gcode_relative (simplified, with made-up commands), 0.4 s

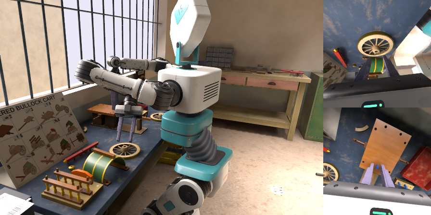R 483 65 924, 0 0 -100, 48 -88 0, 26. L 228 260 866, -35 61 -71, -87 -49 1, 46. Base. Camera -435 969 1334, 52 -80 -31, -83 -56 4

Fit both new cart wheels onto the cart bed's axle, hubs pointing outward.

T1 G91 G1 X-0.7 Y-0.9 Z22.1 A0.0 B0.0 C-0.5 S26.1
